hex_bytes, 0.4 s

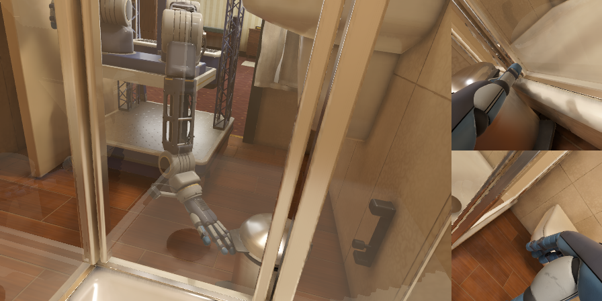R -323 60 708, 0 100 0, -22 0 -98, 81, tips 13 -10 103, 18 89 104, 3 90 105, -11 90 102. L -3 509 534, 0 94 -34, -83 19 53, 24, tips 47 -87 62, 22 -119 84, 3 -128 86, -14 -121 82. Camera 690, 5 42 91, 99 -12 0

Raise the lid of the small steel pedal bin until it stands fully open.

7F98047FF8008007FF00080080080080080080080080080080080080082A7A07418457C0807B46800800800800800800800800800802815815
